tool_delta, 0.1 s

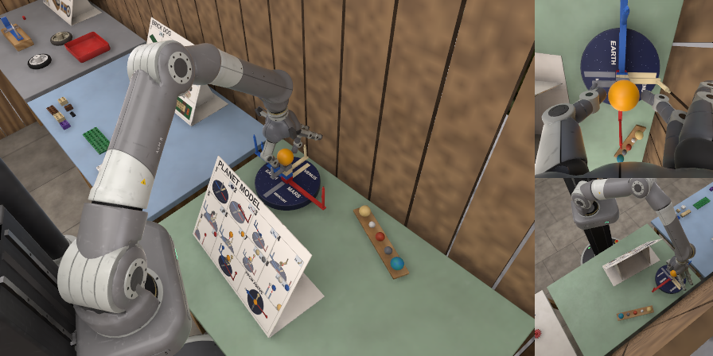R -33 973 954, 5 100 4, 76 -6 64, 59, tips 0 -43 175, 30 122 159, 0 40 178, -30 123 158. Base. Camera 1881, -7 75 66, 100 9 0

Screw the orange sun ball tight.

R499501499501504448501t500500500i500504496m500501500r500502498
